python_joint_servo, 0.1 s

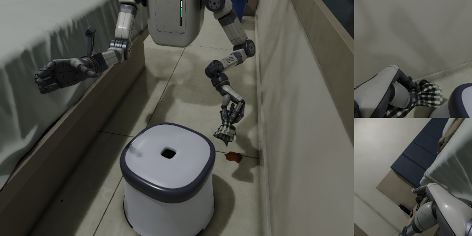R joints 45 -1 -8 64 -62 -6 154, 720 -102 590, 75 63 21, 60 -78 19, 96, tips 15 -12 123, 21 106 124, 4 106 125, -13 107 122, -28 104 102. L joints -12 36 -15 119 154 74 -50, 432 315 293, 71 -5 -70, -15 -98 -9, 3, tips 15 -33 125, 25 -49 125, 1 -53 124, -10 -43 56, -22 -42 51. Torso joints 25. Camera 1184 274 901, -75 -17 -64, -22 97 1
right.servo_j([0.792, -0.021, -0.134, 1.113, -1.074, -0.103, 2.680])
right.gripper.move(0.096)
right.move_thumb(0.015, -0.012, 0.123)
right.move_index(0.021, 0.106, 0.124)
right.move_middle(0.004, 0.106, 0.125)
right.move_ring(-0.013, 0.107, 0.122)
right.move_little(-0.028, 0.104, 0.102)
left.servo_j([-0.203, 0.630, -0.270, 2.085, 2.683, 1.299, -0.880])
left.gripper.move(0.003)
left.move_thumb(0.015, -0.033, 0.125)
left.move_index(0.025, -0.049, 0.125)
left.move_middle(0.001, -0.053, 0.124)
left.move_ring(-0.010, -0.043, 0.056)
left.move_little(-0.022, -0.042, 0.051)
torso.move(0.025)

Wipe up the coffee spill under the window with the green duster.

right.servo_j([0.807, 0.018, -0.197, 1.126, -1.017, -0.147, 2.687])
left.servo_j([-0.199, 0.637, -0.261, 2.112, 2.700, 1.322, -0.899])
left.gripper.move(0.000)
left.move_thumb(0.020, -0.074, 0.105)
left.move_index(0.017, -0.030, 0.115)
left.move_middle(0.005, -0.040, 0.117)
left.move_little(-0.021, -0.041, 0.052)
torso.move(0.009)
